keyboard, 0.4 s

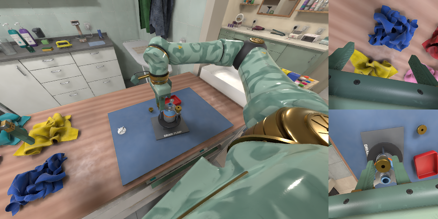R -18 333 354, 0 100 0, -38 0 92, 35. L -461 309 128, 0 100 0, -77 0 -64, 110. Base. Head -40 46. Camera 515, 0 72 70, 100 0 0

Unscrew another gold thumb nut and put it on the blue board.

R> e48
